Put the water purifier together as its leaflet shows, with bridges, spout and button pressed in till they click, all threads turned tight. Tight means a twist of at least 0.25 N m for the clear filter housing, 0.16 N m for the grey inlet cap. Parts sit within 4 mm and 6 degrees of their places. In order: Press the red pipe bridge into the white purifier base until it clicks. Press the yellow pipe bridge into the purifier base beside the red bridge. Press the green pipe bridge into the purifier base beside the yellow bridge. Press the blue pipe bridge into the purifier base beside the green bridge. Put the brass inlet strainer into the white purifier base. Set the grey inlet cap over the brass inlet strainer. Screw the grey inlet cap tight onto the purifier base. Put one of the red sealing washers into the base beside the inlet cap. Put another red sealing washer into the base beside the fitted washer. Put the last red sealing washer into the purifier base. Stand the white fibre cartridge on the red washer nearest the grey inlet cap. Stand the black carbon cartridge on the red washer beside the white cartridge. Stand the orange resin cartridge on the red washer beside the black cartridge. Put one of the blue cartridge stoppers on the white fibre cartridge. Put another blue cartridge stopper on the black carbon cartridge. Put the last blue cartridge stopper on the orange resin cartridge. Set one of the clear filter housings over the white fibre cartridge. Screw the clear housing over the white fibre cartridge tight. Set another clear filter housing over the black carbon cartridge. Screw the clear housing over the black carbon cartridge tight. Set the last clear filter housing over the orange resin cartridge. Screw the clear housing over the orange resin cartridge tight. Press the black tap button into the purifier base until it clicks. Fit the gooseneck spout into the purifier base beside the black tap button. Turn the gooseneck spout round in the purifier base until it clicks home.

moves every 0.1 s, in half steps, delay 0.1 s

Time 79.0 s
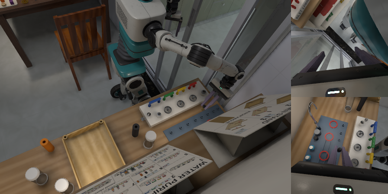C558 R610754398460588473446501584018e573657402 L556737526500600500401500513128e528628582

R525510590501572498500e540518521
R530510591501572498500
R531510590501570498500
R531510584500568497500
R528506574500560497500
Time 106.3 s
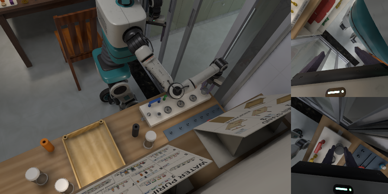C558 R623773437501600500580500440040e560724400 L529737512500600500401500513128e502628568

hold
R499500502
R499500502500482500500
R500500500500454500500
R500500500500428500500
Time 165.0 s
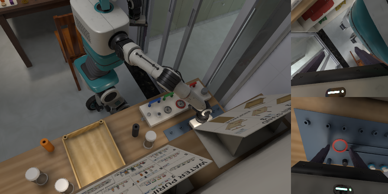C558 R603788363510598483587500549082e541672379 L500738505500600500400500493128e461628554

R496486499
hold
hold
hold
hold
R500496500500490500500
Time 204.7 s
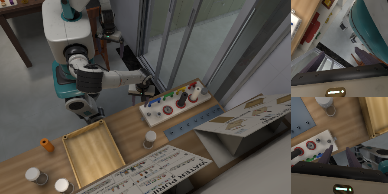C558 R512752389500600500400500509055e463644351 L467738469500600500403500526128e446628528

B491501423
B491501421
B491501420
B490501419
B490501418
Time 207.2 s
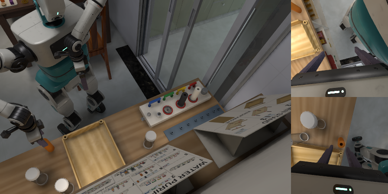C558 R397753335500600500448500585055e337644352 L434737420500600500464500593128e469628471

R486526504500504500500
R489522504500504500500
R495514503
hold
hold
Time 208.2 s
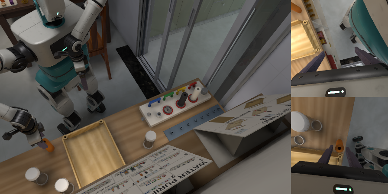C558 R394763336500600500451500587055e338646349 L434737419500600500464500593128e469628471

R500546500
R500536500
R500520500e515504492
Re510498498
hold
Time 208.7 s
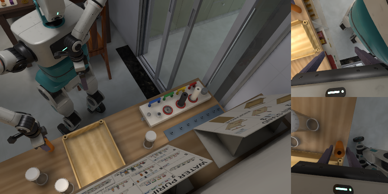C558 R394773336500600500451500587055e343651344 L434737419500600500464500593128e469628471

R500500500500502500476
hold
hold
hold
hold
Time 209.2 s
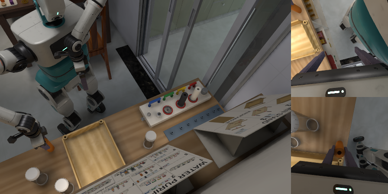C558 R394773336500600500452500587037e343651344 L434737420500600500464500593128e469628471

hold
R500482500500500500492
R501462498
R501440493
R503424487
R506414481
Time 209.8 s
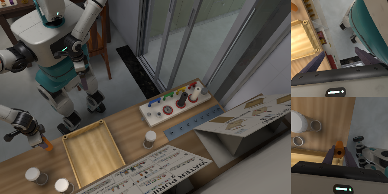C558 R395763335500600500452501587037e340647347 L434737419500600500464500593128e469628471

R504412480500502500500
R503416481
R503426484
R503442487e497484519
R503462490
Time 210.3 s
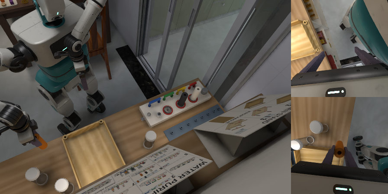C558 R396741330501600500452501588037e332642356 L434737420500600500464500593128e470628471

R501482496
R500494497
hold
hold
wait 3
R502502501
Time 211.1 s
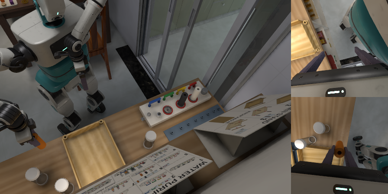C558 R396737329500600500452501588037e332640357 L434737419500600500464500593128e469628471

hold
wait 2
B500500502
B502500508
B503500517
B505500526
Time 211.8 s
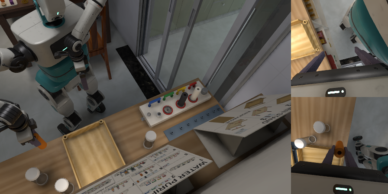C558 R397738329501600500451501587037e334641357 L434737420500600500463500593128e470628472

B507500535
L502500501 B508500543
R503500500 B509501551
B511501557
B512501563
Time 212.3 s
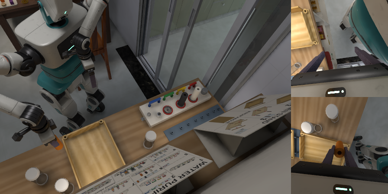C558 R420738329500600500439500580037e353640347 L443737424500600500450500587128e471628481

B513501569
R502498501 B514501573
R502498501 B515501576
B515501579
B515501581
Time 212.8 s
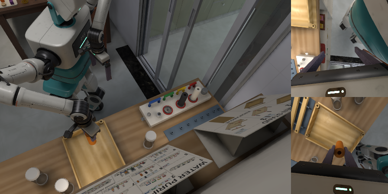C558 R461738338500600500421500561037e392640338 L458737436500600500429500570128e470628498

B515501581
B515501580
B514501579
B514501576
B514501572
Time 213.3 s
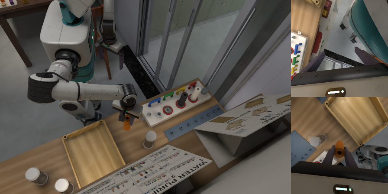C558 R503738361500600500406500534037e437640340 L471737454500600500411500545128e463628516

B513501568
B512501563
B510500556
B509500549
B508500542
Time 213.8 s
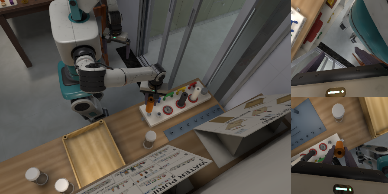C558 R530738389500600500400500509037e472640352 L476737471500600500402500522128e453628529

B507500534
R498500499 B505500525
B503500516
R498498496 L500500497 B501500507
R498498499500502500500
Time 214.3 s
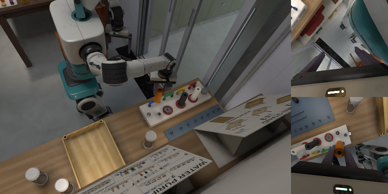C558 R541738404500600500400500497037e487640360 L478737479500600500400500510128e448628534

hold
R500500500
hold
hold
R514510499
R530522496500502500500
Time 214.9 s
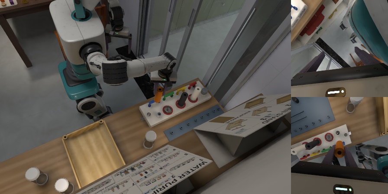C558 R541738404500600500400500498037e487640361 L477738479500600500400500510128e448628534

R549536495
R561544494500502500500
R563546494500504500500
R561542494
R549532495
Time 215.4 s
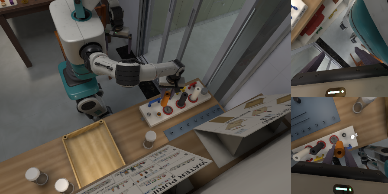C558 R554748403499600500400499500037e500647364 L478737479500600500400500510128e448628534

R532522496500502497500
R517510499
hold
hold
hold
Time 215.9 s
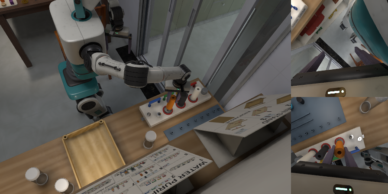C558 R562753402500600500400500502037e506650366 L477738479500600500400500510128e448628534

hold
hold
hold
R498498499
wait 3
R499516502502500501500
R499532502
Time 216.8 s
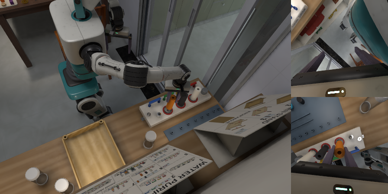C558 R561753402500600500400500502037e505650366 L477737479500600500400500510128e448628534

R499536502
R499534502
R500532500
R500530500
R500518500
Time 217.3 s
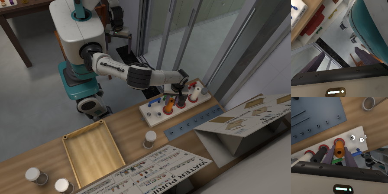C558 R561763402500600500400500502037e509654367 L477737479500600500400500510128e448628534

hold
hold
R500502500500500500511
R500500503
R500500503502500501500
hold
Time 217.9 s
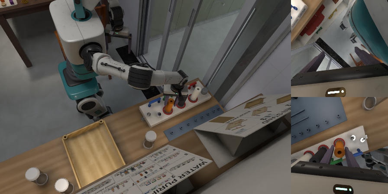C558 R561764402500600500400500501048e510654367 L477738479500600500400500510128e448628534

hold
hold
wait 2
R500478500
R498456499500500500489
R498442493497498500500
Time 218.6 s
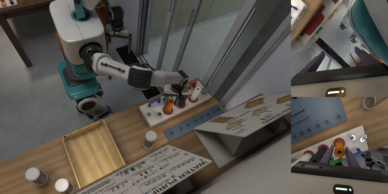C558 R561762402499600501400499502048e509654366 L478738479500600500400500510128e448628534

R500442482494496500500e476472498
R502460446487492500500e477478496
R503488410480486499500e479490490
R507512393477484499500e489500491
R514524391474484499500
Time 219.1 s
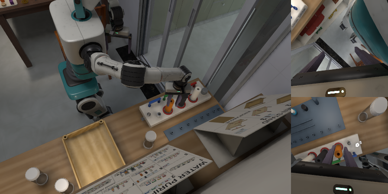C558 R561751391501600492400500495037e502649364 L477738479500600500400500510128e448628534

R520530396474482496500
R521532405475484495500
R516526426481488497500
R512518449486492498500
R507508477
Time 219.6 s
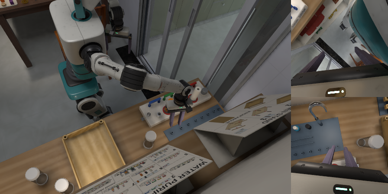C558 R566758365505596472402500481037e503652363 L477737479500600500400500510128e448628534

R502502494
hold
R500500500500498500500
hold
R500500500500500500500
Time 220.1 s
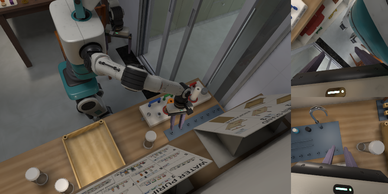C558 R567759362507595469402500478037e504652363 L477737479500600500400500510128e448628534

hold
B507500501
B519500503
B532500505
B544500507
B553501508
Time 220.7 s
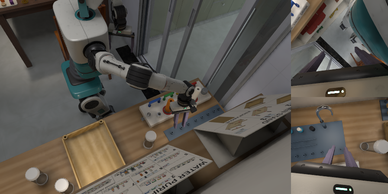C558 R574759366507595469403500478037e511652367 L484737482501600500400501509128e454628538

B559501509
B562500510
B561500510
B558501510
B552501509
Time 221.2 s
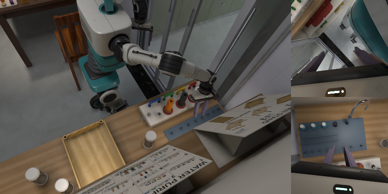C558 R606759387508595469403500474037e543652385 L511738500500600500400500505128e479628554

B543500507
B531500505
B518500503
hold
hold
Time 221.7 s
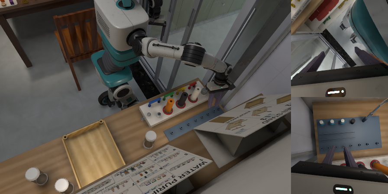C558 R626760401508595469404499472037e563652398 L529738512500600500400500503128e496628565

hold
hold
hold
hold
hold
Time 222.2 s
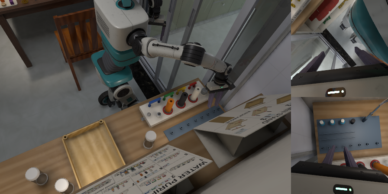C558 R626759401509595469404500472037e563652398 L529738511500600500400500503128e495628565

R506508481496496499500
R511520459491492495500
R516530435485490493500
R522538419481486492500
R524542410479484490500
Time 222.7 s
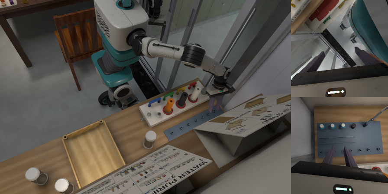C558 R628763393513592464405501467037e564654398 L529737512500600500400500503128e495628565

R526542409479484490500
R524540410479484490500
R523536417481484492500
R518528436485488493500
R512518458490492494500
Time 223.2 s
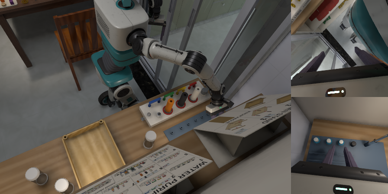C558 R634774369526583451411500454037e568662396 L529737512500600500400500503128e495628565

R505508478494496498500
hold
hold
hold
R504512493
